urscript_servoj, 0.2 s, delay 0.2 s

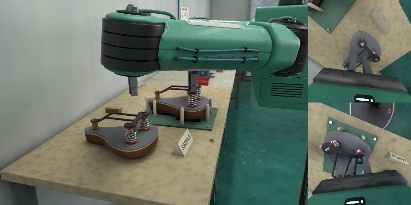R joints 93 22 -89 128 -87 90 -107, 368 -16 145, 0 1 -100, -55 83 0, 20. L joints 99 53 -91 118 -82 93 -76, 501 229 187, 0 0 -100, -63 78 0, 17. Torso joints 592. Base. Camera 118 969 414, 37 -88 -31, -93 -38 -3
servoj([1.6198, 0.3766, -1.5478, 2.2348, -1.5177, 1.5706, -1.8677]) # right
rq_move(209) # right
servoj([1.7354, 0.9200, -1.5876, 2.0595, -1.4338, 1.6206, -1.3204]) # left
rq_move(215) # left
set_torso([0.592])
set_base([0.000, 0.000, 0.0000])

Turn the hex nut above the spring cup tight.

servoj([1.6041, 0.3757, -1.5345, 2.2328, -1.5187, 1.5863, -2.3779]) # right
set_base([0.000, 0.000, 0.0002])
